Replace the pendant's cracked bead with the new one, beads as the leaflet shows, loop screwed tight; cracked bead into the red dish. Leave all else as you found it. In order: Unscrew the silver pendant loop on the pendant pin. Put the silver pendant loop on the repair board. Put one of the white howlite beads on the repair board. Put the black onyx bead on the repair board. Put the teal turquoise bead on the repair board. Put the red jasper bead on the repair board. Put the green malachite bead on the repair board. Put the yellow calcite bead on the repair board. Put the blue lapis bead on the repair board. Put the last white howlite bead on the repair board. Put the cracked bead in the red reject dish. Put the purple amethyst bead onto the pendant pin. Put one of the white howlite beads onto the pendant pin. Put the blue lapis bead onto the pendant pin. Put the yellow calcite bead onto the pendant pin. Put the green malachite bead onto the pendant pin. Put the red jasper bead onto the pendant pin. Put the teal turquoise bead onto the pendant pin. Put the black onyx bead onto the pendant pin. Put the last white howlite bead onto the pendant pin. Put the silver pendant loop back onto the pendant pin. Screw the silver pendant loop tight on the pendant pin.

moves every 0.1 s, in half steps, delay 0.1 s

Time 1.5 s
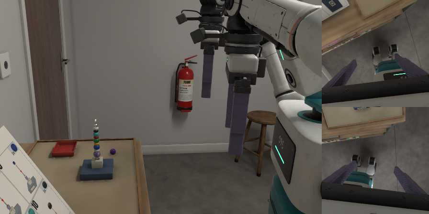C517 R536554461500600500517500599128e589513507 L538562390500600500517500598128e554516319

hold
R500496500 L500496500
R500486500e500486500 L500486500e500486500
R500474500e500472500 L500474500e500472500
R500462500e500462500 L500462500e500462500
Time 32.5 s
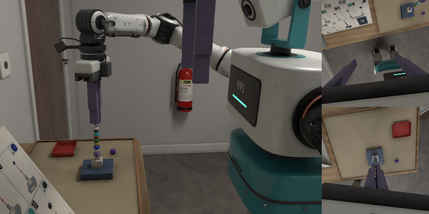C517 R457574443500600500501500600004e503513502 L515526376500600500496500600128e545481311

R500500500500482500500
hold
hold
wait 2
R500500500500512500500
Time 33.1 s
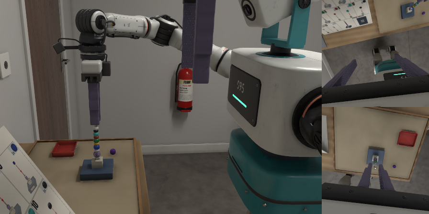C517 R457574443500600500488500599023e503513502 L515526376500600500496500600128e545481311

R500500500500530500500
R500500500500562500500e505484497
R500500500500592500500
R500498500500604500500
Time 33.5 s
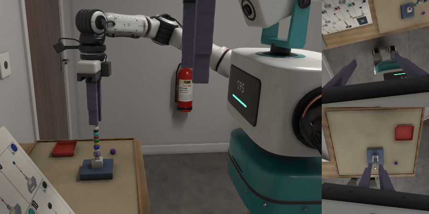C517 R457574443500600500524500597023e503511501 L515525376500600500496500600128e545480311

R500500500500608500500
R500500500500608500500e508480494
R500500500500608502500
R500500498500608502500
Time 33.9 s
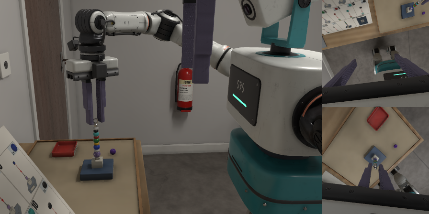C517 R457574443500600501582499557023e504508500 L514526376500600500496500600128e545480311

R500500500498608500500e508482494
R500500500498608500500
R500500500500608502500
R500500500500608502500e510478492
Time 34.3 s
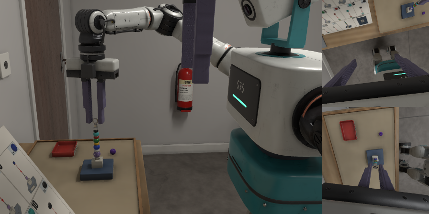C517 R457574443500600500594500467023e507503499 L514526376500600500496500600128e545481311

R500500500500608500500
R500498500500608500500
R500500500500602500477e510478490
R500500500500572502500
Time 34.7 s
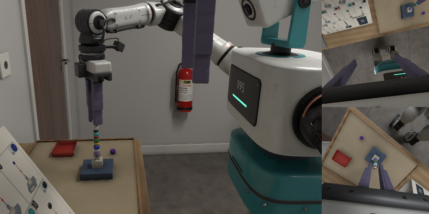C517 R457573443500600500539500408023e509498496 L514526376500600500496500600128e545480311

R500500500500540502500
R500500500500518500500
hold
R500500500500488500500
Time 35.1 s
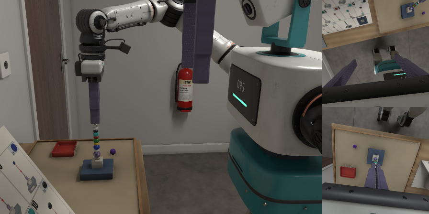C517 R457573443500600500512501401004e509497495 L515526376500600500496500600128e545480311

R500500500500470500500
R500500500500438500500
R500500500500408498500
R500500500500394498500e492518508
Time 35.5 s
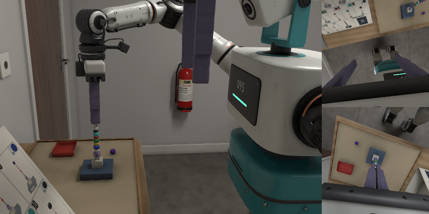C517 R457573443500600500546501411004e508500497 L515526376500600500496500600128e545480311

R500500500500392500500
R502500500500392500500
R500500500500392500500
R500500500500392498500e493516505
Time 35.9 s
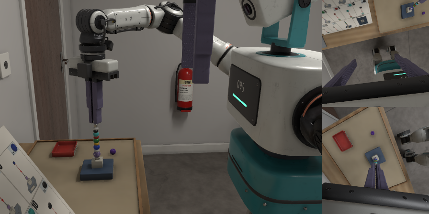C517 R457573443499600500597500474004e506505500 L515526376500600500496500600128e545480311

R500500500502392498500
R500500500502392500500
R500500502500392500500
R500500502500392500500e495514503
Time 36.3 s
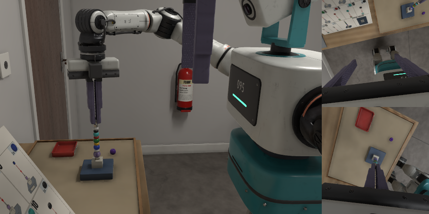C517 R457573443500600500584500554004e504509501 L515526376500600500496500600128e545480311

R500500500502392500500
R500500500502392500500
R498500500502398500519
R498500500500428500500
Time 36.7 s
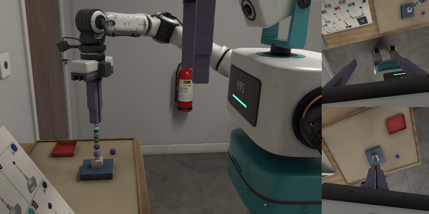C517 R457573443500600500517500599004e503513501 L515526376500600500496500600128e545481311

R500500500500460500500e500500502
R500500500500482500500
R500500500500496502500
R500502500500512500500
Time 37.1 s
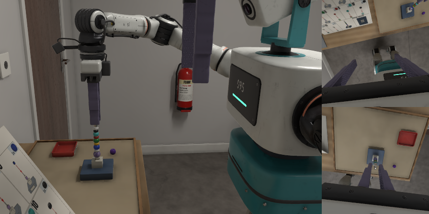C517 R457573443500600500488500599023e503513502 L515526376500600500496500600128e545480311

R500500500500530500500
R500500500500562500500
R500500500500592500500
R500500500500606500500e509480496
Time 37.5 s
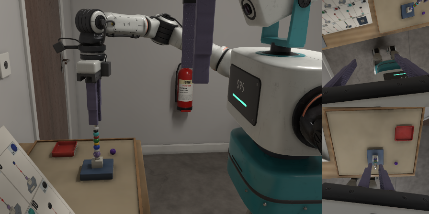C517 R457574443500600500524500597023e503512501 L515526376500600500496500600128e545480311

R500500500500608500500
R500498500500608502500
R500500500500608502500
R500500498498608500500e508480494
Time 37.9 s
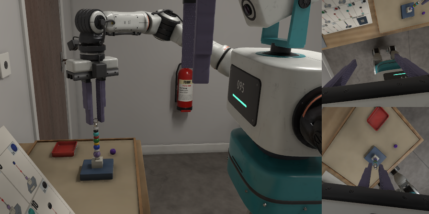C517 R457573443500600501588500548023e505508500 L515526376500600500496500600128e545480311

R500500500498608500500
R500500500500608500500
R502500500500608500500e510480492
R500500500500608502500
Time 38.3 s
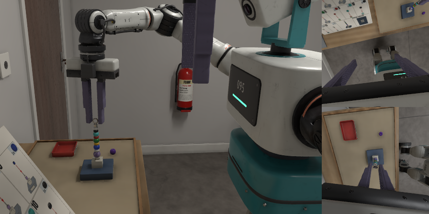C517 R457574443500600500594500467023e507503498 L515526376500600500496500600128e545481311

R500500500500606502500
R500500500500606500500e510476490
R500500500500602500477
R500498500500574502500
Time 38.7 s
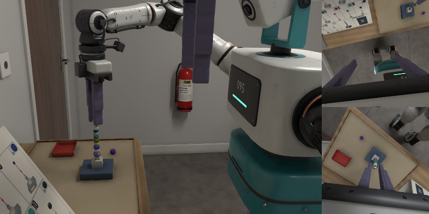C517 R457574443500600500539500408023e509498496 L515525376500600500496500600128e545480311

R500500500500542500500
R500500500500518500500
hold
hold
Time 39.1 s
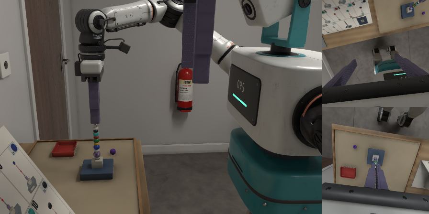C517 R457573443500600501512501401004e509497496 L514526376500600500496500600128e545480311

hold
hold
R500500500500488500500
R500500500500470500500
R500500500500438500500
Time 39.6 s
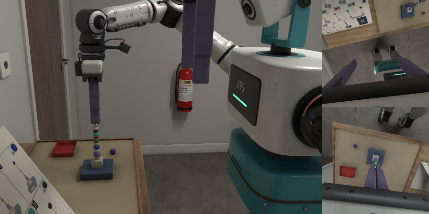C517 R457573443500600500523501403004e509498496 L515526376500600500496500600128e545480311

R500500500500408500500e494516509
R500500500500394500500
R500500500500392498500
R500500500500392498500
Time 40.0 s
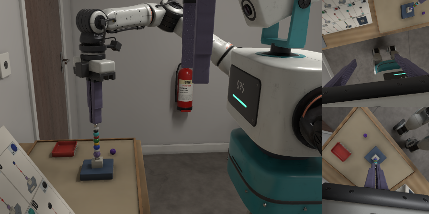C517 R457573443500600500584500446004e507503498 L515526376500600500496500600128e545481311

R500500500500392500500e492516506
R500500500500392500500
R500500500500392500500
R500500500500394500500
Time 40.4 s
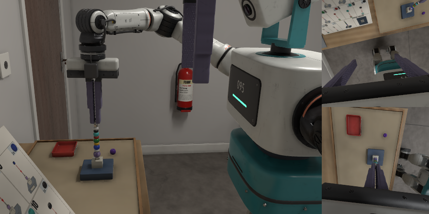C517 R457573443500600500599500516004e506506500 L515526376500600500496500600128e545481311

R500500500500394500500e493514503
R500500500502392500500
R500500500502392500500
R500500500500392500500
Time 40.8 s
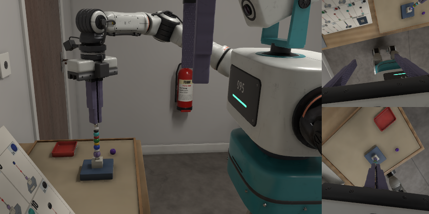C517 R457573443500600500546500589004e504511501 L515526376500600500496500600128e545481311

R498500500500398500519e496510501
R500500500500426500500
R500500500502458500500
R500500500502482500500
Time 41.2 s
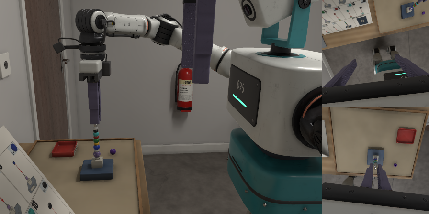C517 R457573443500600500490500600023e503513502 L515526376500600500496500600128e545481311

R500500500500498500500
R500500500500512500500
R500502500500528500500
R500500500500562500500
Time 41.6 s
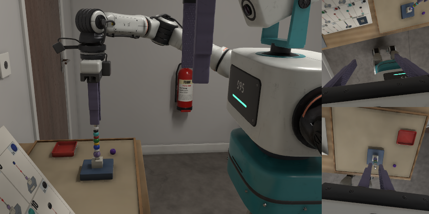C517 R457573443500600501499499600023e503513501 L515526376500600500496500600128e545481311

R500500500498594500500
R500500500498606502500e509478498
R500500500500608500500
R500498498500608500500
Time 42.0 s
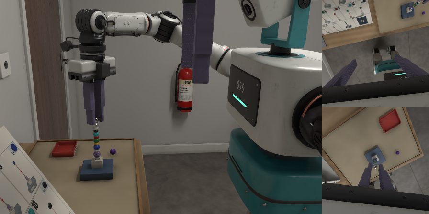C517 R457573443500600500569500572023e504509501 L515526376500600500496500600128e545480311

R500500500500608500500
R500500500500608500500
R500500500500608502500e510478494
R500500500500608502500
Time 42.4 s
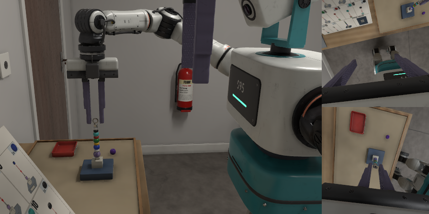C517 R457574443500600501600500497023e506505499 L514526376500600500496500600128e545480311

R500498500500606500500
R500500500498606500500e510480492
R500500500498608502500
R500500500500608502500
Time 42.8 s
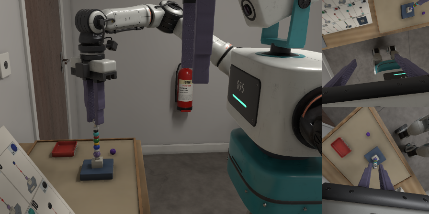C517 R457573443500600500565500424023e508501498 L514526376500600500496500600128e545481311

R500500500500602500477
R500500500500574500500
R500500502500542500500e506486493
R500500500500518500500
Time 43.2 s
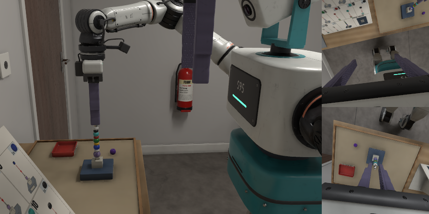C517 R457573443500600500514500401017e509498496 L514526376500600500496500600128e545480311

R500500500500502500500
R500500500500488500500
R500500500500472500500
R500500500500438500500
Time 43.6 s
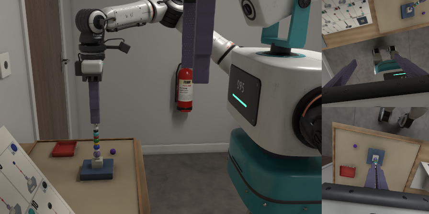C517 R457573443500600500522500402004e509498496 L514526376500600500496500600128e545480311

R500500500500406500500
R500500500500394500500
R500500500500392500500e492518508
R500500500500392500500
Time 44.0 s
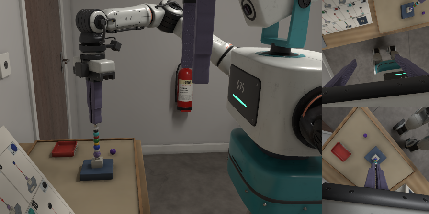C517 R457573443500600500584500446004e507503499 L514526376500600500496500600128e545480311

R500500500502392500500
R500500500502392500500
R500500500500392498500e495514505
R500500500500392498500
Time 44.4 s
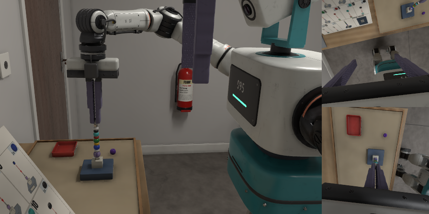C517 R457573443500600500597500526004e505507500 L514526376500600500496500600128e545480311

R500500500502392500500
R500500500502392500500
R500500500500392500500e495512503
R500500500500394500500
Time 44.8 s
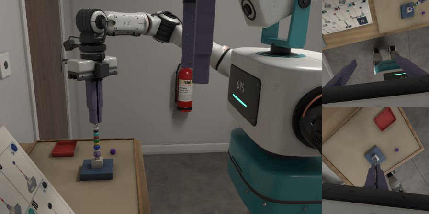C517 R457573443500600500545500589004e504511501 L514526376500600500496500600128e545480311

R500500500500398500500
R500500500502426498500
R500500500502460498500
R500496498500482500500
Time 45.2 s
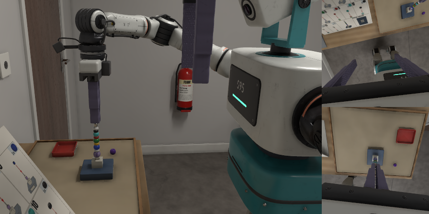C517 R457573443500600501491499600004e502513501 L514526376500600500496500600128e545480311

R500490500
R500486502
R500488500
R500494498
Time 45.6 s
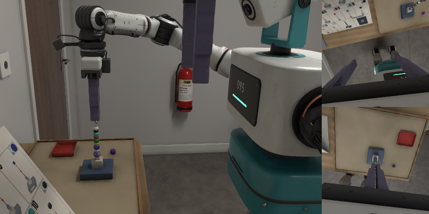C517 R457571443500600500488500599004e503513501 L515526376500600500496500600128e545480311

R500498500
hold
hold
R504504517
R511508540
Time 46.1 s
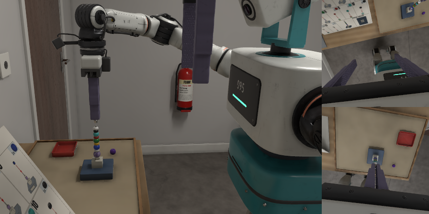C517 R457571443500600500488500599004e503513503 L515526376500600500496500600128e545480311

R520516566e530508558
R525524588e541514573
R528532595e546524576
R528538595e549532573
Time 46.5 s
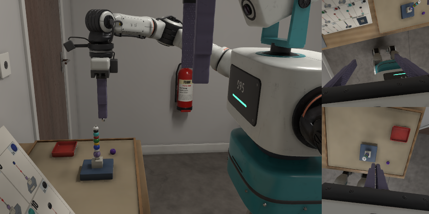C517 R461575459499600500488500599004e512516518 L515526376500600500496500600128e545480311

R526542592e552532567
R527546590
R525554586
R523564579
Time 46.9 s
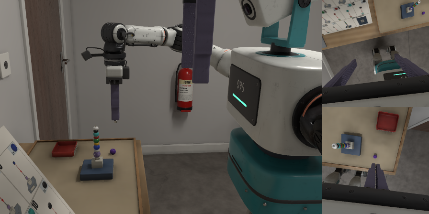C517 R467585480500600500488500599004e524525532 L515526376500600500496500600128e545480311

R516578563
R513586544
R507578524
R501562506
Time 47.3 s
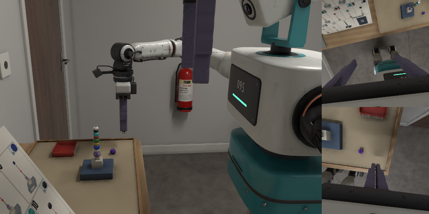C517 R471603492500600500488500599004e531533538 L515526376500600500496500600128e545480311

R498536500e498504500
R500516498500500500519e500498500
Re500500500
hold
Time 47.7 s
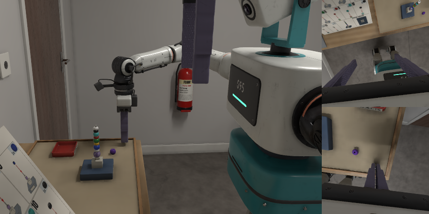C517 R471610492500600500488500599004e530533538 L515526376500600500496500600128e545480311

hold
hold
hold
R500480502
R498456500
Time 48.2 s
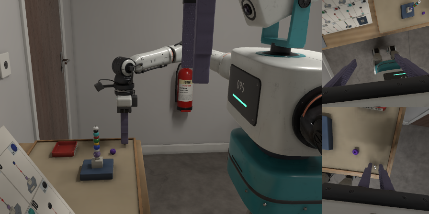C517 R471609492500600500488500599023e530533538 L515526376500600500496500600128e545480311

R497428487
R493408470
R487408450e469456472
R481420432
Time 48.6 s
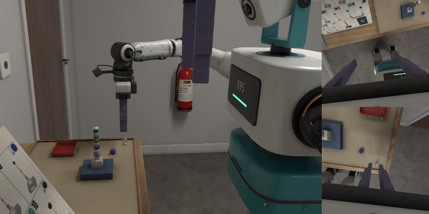C517 R470595489500600500488500599023e529529536 L515526376500600500496500600128e545480311

R476432418
R473444412500500500500
R472454405
R473462402e447464426
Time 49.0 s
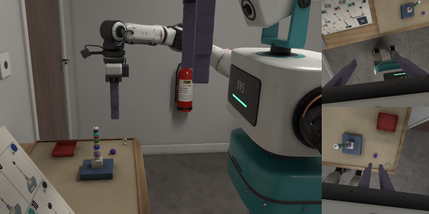C517 R464578469500600500488500599023e514518521 L514526376500600500496500600128e545480311

R472474399e450468421
R471484403
R477496423
R485502447
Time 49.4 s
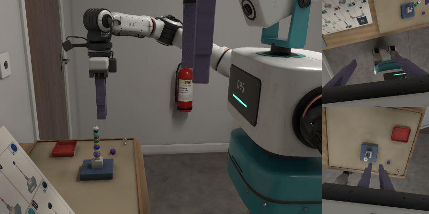C517 R458572448500600501488499599023e504513504 L514526376500600500496500600128e545480311

R494504474
R497502493
hold
hold
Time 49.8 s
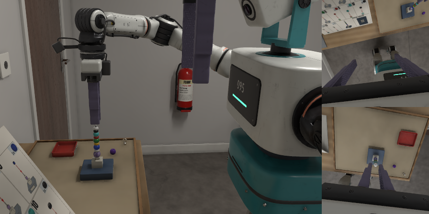C517 R457573443500600500488500599023e502513501 L515526376500600500496500600128e545480311

R500518500
R500532502
R500528502
R500514500
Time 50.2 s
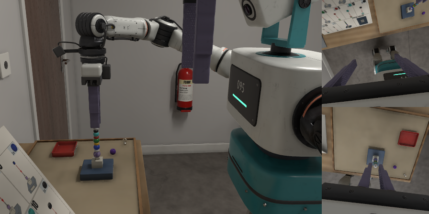C517 R457576443500600500488500599023e502515502 L515526376500600500496500600128e545481311

hold
hold
R500500500500500500488
hold
hold
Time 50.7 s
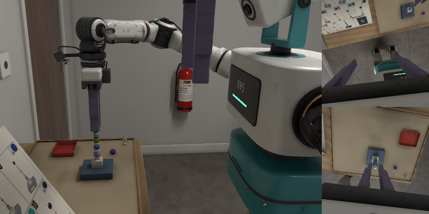C517 R457578443500600500488500599022e502516502 L515526376500600500496500600128e545481311

hold
R500496500
R500480500
R500462500
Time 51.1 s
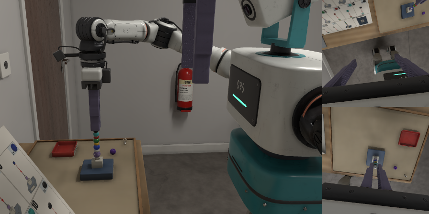C517 R457577443500600500488500599014e502515502 L514526376500600500496500600128e545481311

R502460502
R503470507
R510486529e515490522
R519504552
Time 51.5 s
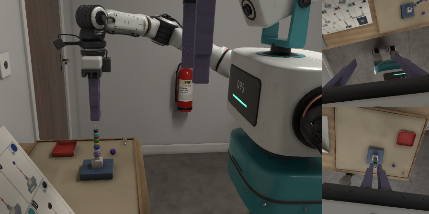C517 R457570444500600500488500599014e504512504 L515526376500600500496500600128e545480311

R527520570
R529532579
R529542580
R530548577
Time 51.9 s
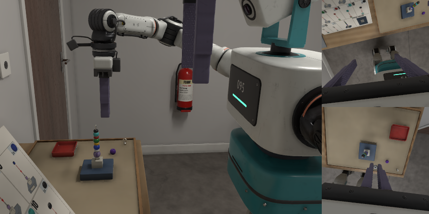C517 R463575460499600500488500599014e513517519 L515526376500600500496500600128e545480311

R528554574e546528558
R527560570
R525566563
R520574554
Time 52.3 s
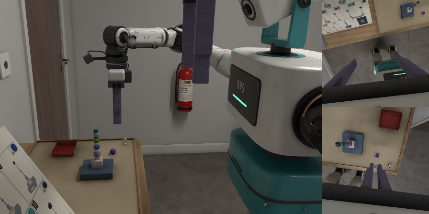C517 R469588476500600500488500599014e523525531 L515526376500600500496500600128e545481311

R514580538
R507584522
R504574511
R501556504500500500510
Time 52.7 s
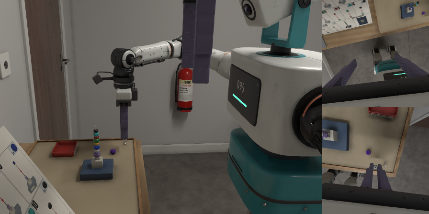C517 R472606484500600500488500599014e526532535 L515526376500600500496500600128e545480311

R500532500500500502509
R498512500e498494498
Re498494498
hold
